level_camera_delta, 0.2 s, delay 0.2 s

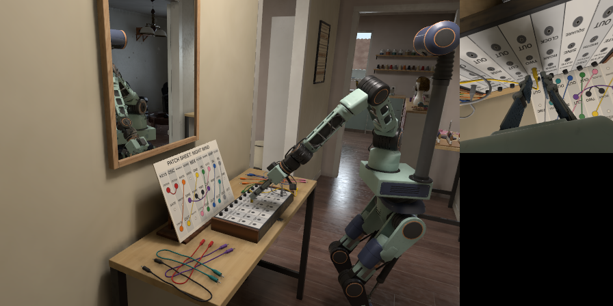R 131 556 1308, -59 76 29, -46 -2 -89, 24. Base. Camera 1450, 1 28 96, 100 -3 0

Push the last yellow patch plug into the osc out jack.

R512433514498488492500 B500500500
